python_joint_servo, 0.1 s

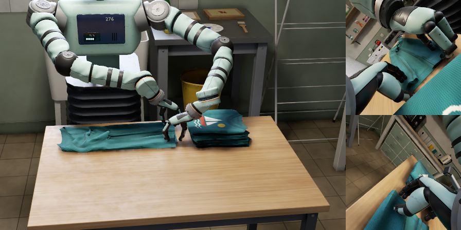R joints 82 -2 -80 64 90 -49 4, 382 251 23, 0 1 -100, 0 100 1, 25, tips 12 21 104, 17 58 105, 3 58 105. L joints 53 63 -59 80 142 -70 -63, 493 253 21, 0 -11 -99, 1 99 -11, 32, tips 13 -17 105, 17 -61 106, 3 -62 105. Torso joints 239. Base. Camera 2079 33 941, -88 12 -46, 12 99 2
right.servo_j([1.423, -0.040, -1.402, 1.121, 1.577, -0.862, 0.065])
right.gripper.move(0.025)
right.move_thumb(0.012, 0.021, 0.104)
right.move_index(0.017, 0.058, 0.105)
right.move_middle(0.003, 0.058, 0.105)
left.servo_j([0.930, 1.103, -1.035, 1.399, 2.471, -1.228, -1.096])
left.gripper.move(0.032)
left.move_thumb(0.013, -0.017, 0.105)
left.move_index(0.017, -0.061, 0.106)
left.move_middle(0.003, -0.062, 0.105)
torso.move(0.239)
base.move(0.000, 0.000, 0.000)

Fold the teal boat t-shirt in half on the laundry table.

right.servo_j([1.435, -0.048, -1.435, 1.099, 1.600, -0.825, 0.044])
right.move_thumb(0.012, 0.022, 0.104)
right.move_middle(0.004, 0.058, 0.105)
left.servo_j([0.922, 1.092, -1.037, 1.389, 2.464, -1.220, -1.107])
left.gripper.move(0.031)
left.move_thumb(0.013, -0.018, 0.105)
left.move_index(0.017, -0.060, 0.106)
left.move_middle(0.003, -0.061, 0.105)
